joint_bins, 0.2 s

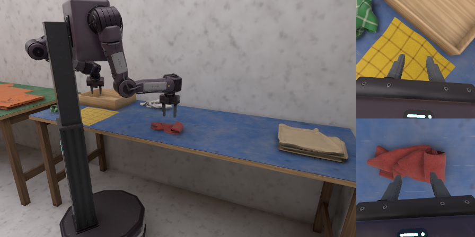R joints 9 -5 -1 82 -84 -95 46, 425 -113 97, 0 1 -100, 64 -77 -1, 57. L joints -66 -2 14 135 29 -58 37, 129 422 156, 8 46 -88, 94 -32 -8, 43. Torso joints 908. Base. Camera -232 -1310 576, 48 81 -35, 86 -51 0

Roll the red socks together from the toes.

136 125 150 113 144 131 93 120 128 128 128 128 128 128 128 100 127 128 128 128
